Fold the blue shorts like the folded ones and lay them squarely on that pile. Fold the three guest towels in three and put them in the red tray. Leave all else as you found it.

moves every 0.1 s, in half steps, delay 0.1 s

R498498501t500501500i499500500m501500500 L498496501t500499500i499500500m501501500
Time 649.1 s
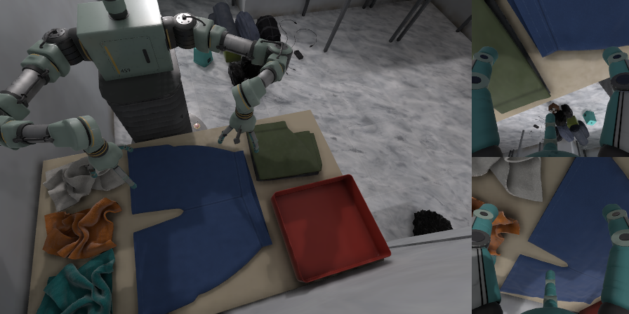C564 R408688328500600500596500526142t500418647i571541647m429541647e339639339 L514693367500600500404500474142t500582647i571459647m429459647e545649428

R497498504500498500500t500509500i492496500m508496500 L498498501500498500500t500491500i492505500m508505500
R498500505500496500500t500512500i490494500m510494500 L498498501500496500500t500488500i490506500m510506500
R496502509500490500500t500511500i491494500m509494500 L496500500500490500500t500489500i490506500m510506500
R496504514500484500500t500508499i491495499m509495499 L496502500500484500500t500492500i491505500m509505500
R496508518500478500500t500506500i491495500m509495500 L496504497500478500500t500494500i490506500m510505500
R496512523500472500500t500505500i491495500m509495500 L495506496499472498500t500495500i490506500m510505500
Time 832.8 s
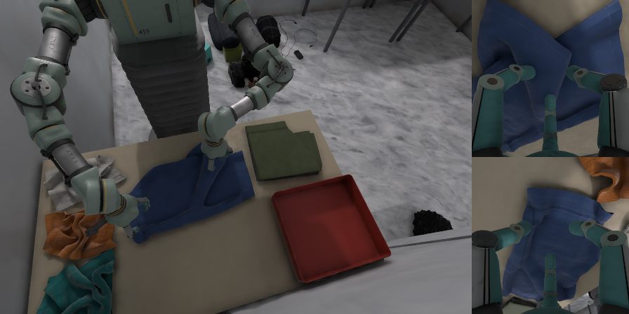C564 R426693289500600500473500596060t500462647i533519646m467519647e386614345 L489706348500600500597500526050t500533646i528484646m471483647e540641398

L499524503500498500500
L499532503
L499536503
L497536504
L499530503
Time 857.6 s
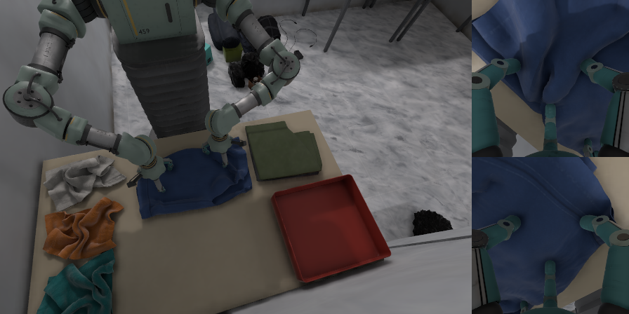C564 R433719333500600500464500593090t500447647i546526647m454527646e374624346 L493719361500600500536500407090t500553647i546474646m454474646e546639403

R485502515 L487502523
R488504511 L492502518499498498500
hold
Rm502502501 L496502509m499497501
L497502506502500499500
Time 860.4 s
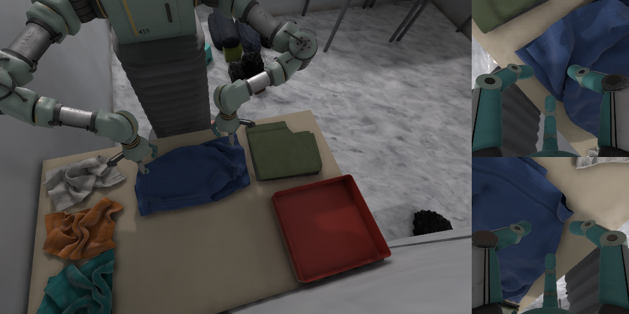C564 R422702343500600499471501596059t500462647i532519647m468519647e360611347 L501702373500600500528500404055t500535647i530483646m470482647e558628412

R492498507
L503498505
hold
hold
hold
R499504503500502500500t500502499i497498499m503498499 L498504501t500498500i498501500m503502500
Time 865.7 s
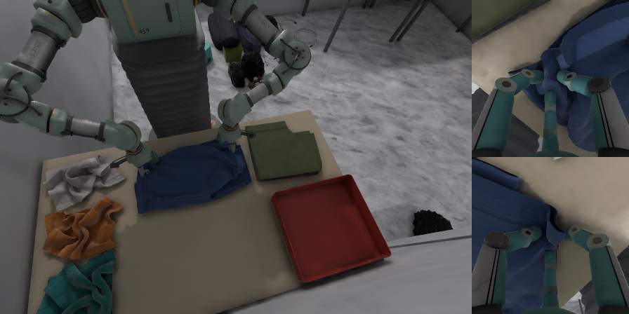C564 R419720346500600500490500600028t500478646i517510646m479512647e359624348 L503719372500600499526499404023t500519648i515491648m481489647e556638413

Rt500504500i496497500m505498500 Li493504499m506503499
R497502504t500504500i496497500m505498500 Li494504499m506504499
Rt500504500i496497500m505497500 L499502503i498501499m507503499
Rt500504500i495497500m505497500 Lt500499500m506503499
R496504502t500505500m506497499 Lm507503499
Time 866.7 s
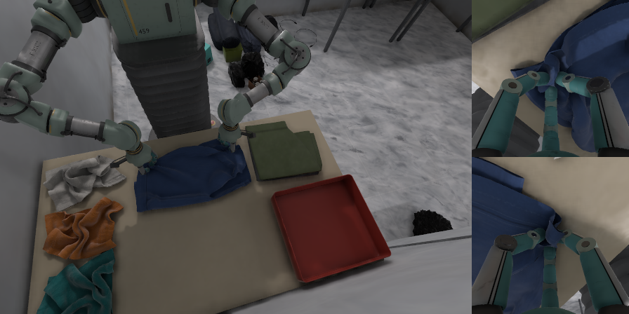C564 R420719346500600500490500600011t500484647i508505648m486507648e359624348 L503719372500600500526500404008t500515645i509496646m491496645e556638413

R496504502t500507497i491494494m510496495 Lm528514477
R496504502t500518492i478487484m522489486 L499502503
Rt500526485i469482471m533483475
Rt500526484i467481469m534484473
hold
L499502503
L499504503
R496502502m533486475
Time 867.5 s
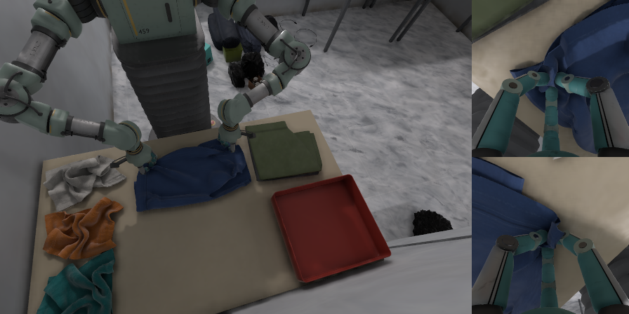C564 R419719346500600500490500600005t500488646i505504647m488502646e359624348 L503719372500600500526500404007t500515645i509497646m491497645e556638413

L500502504
R496504502
hold
L499504503
R497502504
L499502503
hold
hold
R496504502
hold
R496502502
hold
L499504503
hold
hold
R497504504 L500502504
hold
hold
R496502502
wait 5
R496504502
hold
hold
R497502504
hold
hold
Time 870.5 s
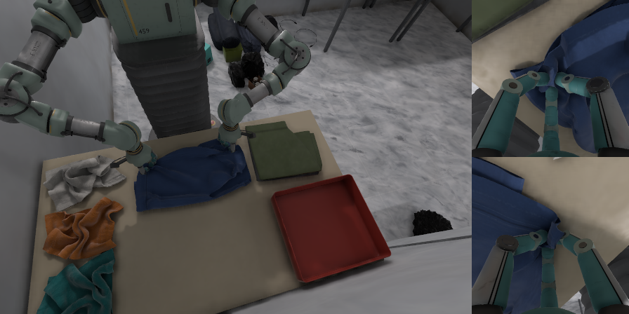C564 R419720346500600500490500600005t500488646i505504647m488502646e359624348 L503719372500600499526500404007t500515644i509496646m491497645e556638413

R497496499 L499498503
R496490497 L501490502
R496476493 L502478499
R499464489 L505466497
R500456488 L504458495
R500454488 L504454495
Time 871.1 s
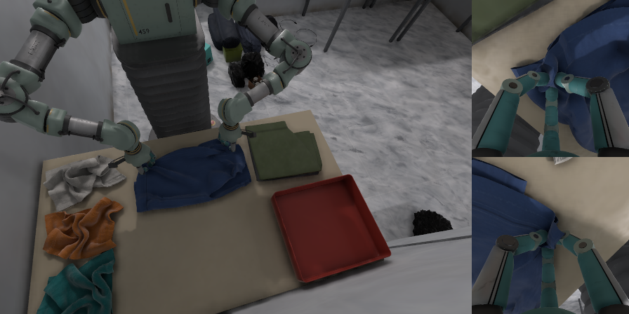C564 R419717345500600501490499600004t500488646i505504647m488502646e358622348 L504716371500600500526500404007t500514644i509497646m491498644e557636413

R499454489 L504454495
R498456488 L504456495
R498464492 L504464495
R499474494 L504474498502498499500
R499484498 L502484499
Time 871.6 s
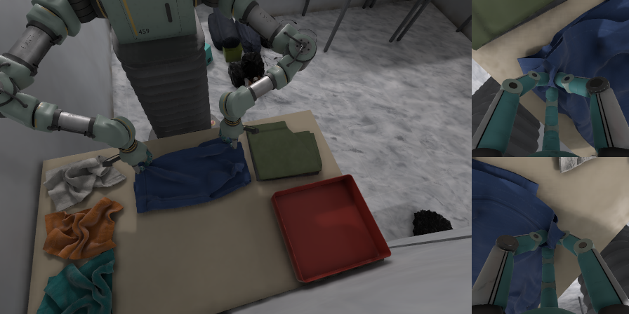C564 R419707342500600500490500600004t500488646i505504647m488502646e357616348 L505707370500600500526500404006t500514644i509496646m491498644e558631413

hold
hold
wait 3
R500494500499500498500 L500492500
R501492497 L502486499497500499500
R502484492497500499500 L504472495
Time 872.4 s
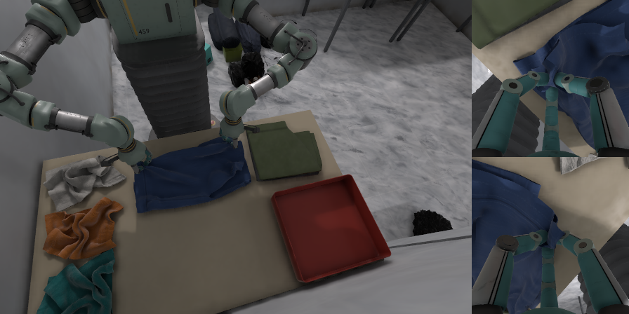C564 R419706341500600501490499600004t500488646i505504647m488502646e356615348 L505705370500600501527501404006t500514644i509496646m491498644e558629412

R501478486497498499500 L507460492497500499500
R505470479495498498500 L512444484496500500500
R506466474495496498500 L515434478495500498500
R506464469495496498500 L518430474495500498500
R507464467495496498500 L518430470495502498500
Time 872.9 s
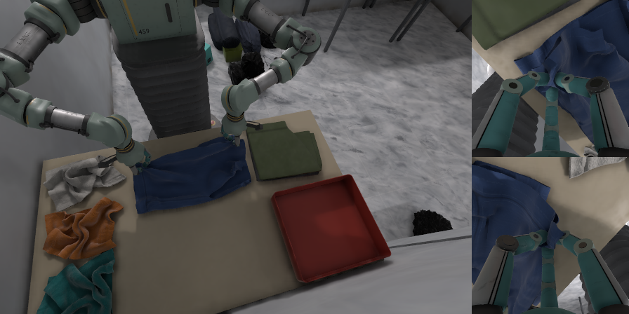C564 R420701337501600498489502599004t500488646i505504647m488502646e356612348 L507696366501600498527498404006t500514644i509496646m491498644e560624412

R508466464493496499500 L519432467495500498500
R508466461493496499500 L518432465495500498500
R510468460493496499500 L518436463494500497500
R509470459495496498500 L517440461494500497500
R508470457495496498500 L518442458492500498500
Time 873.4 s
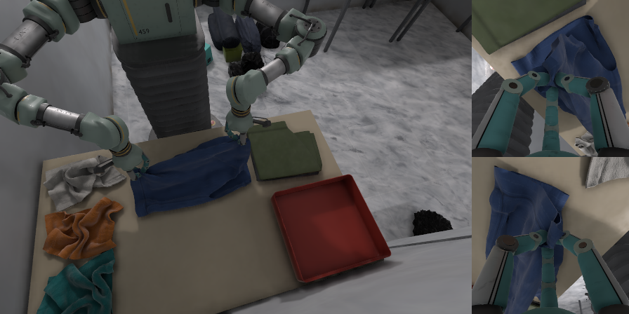C564 R422694328502600493486507599004t500488646i505504647m488502646e358607348 L511682359502600494526493404006t500514644i509496646m491498644e560615412

R508472452493496499500 L518444454
R508472452493496499500 L521444450495500498500
R509474450493496499500 L521446447494500497500
R510474447492496498500 L524448444492500498500
R509478445493498499500 L525452441492498498500
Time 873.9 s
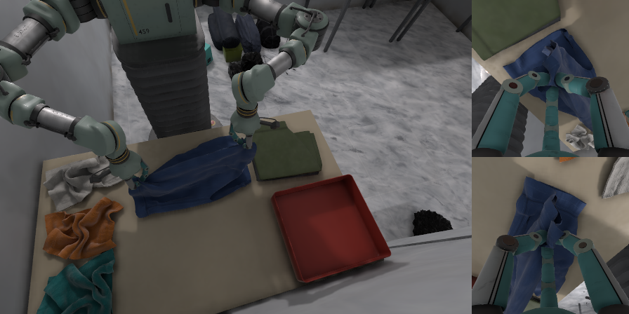C564 R425688318503599489482511598005t500488646i505504647m487502646e361604347 L515670347503599489526489404006t500514644i509496646m491498644e558608409

R510480442493498499500 L525456436494498497500
R509484441493498499500 L525460436494498497500
R509488438491498500500 L524466435494500497500
R508492439491498500500 L524472435492500498500
R509494438491498500500 L523476433491500496500
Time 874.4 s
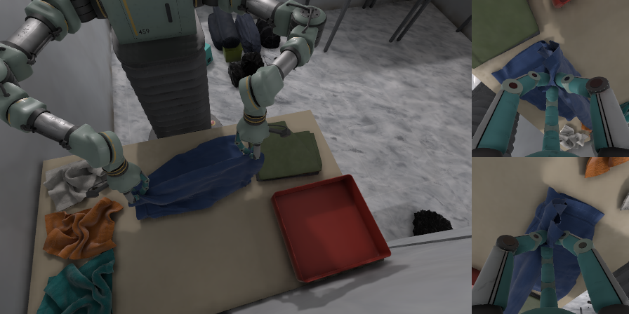C564 R429683305505599484480516597005t500488645i505504647m487502646e366604346 L519661333504599484526484405006t500514644i509496646m491498644e553603403

R508496439493498499500 L524478432491498496500
R509498438493500499500 L524480430491498496500
R508500439493500499500 L522482431
R507502446494500501500 L519486439494498497500
R505500454494500501500 L516490450494498497500
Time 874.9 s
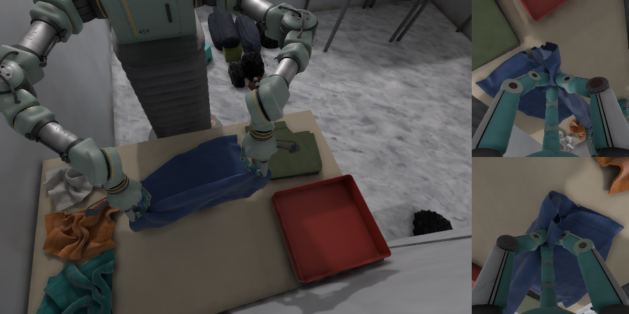C564 R433682291507598480479522595005t500488645i505504647m487501646e374606345 L523657317505598479525479406006t500514644i509496646m491498644e545601396

R501500468 L515494465
R497500479496500500500 L512494480
L509496491
hold
hold
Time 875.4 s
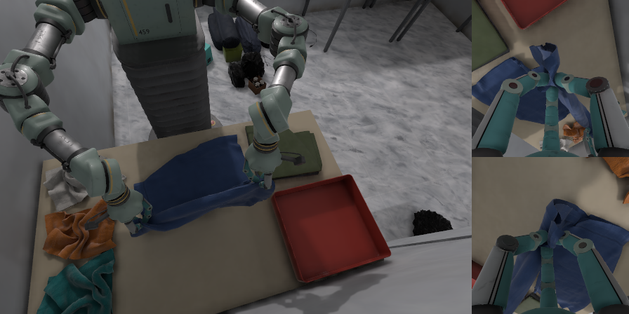C564 R435682283508597477478524595005t500488645i505504647m487501646e380608344 L525656308505597477525477406006t500514644i509496646m491498644e539601391

hold
hold
hold
hold
hold
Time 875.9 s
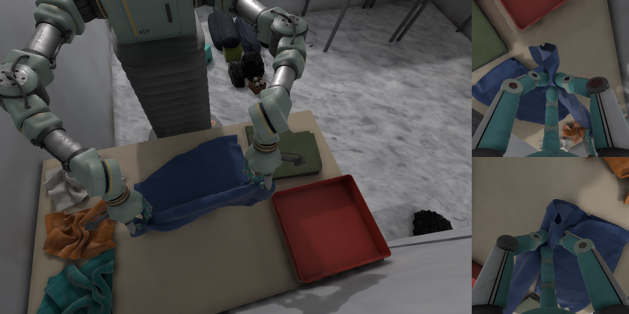C564 R435682283508597477478525594005t500488645i505504647m487501646e380608344 L525656308505597477525476406006t500514644i509496646m491498644e539601391

hold
hold
hold
hold
hold
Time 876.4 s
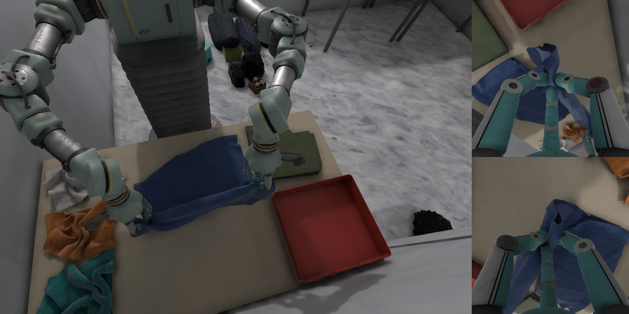C564 R435682283508597477478525594005t500488645i505504647m487501646e380608344 L525656308505597477525476406006t500514644i509496646m491498644e539601391

hold
hold
hold
hold
hold
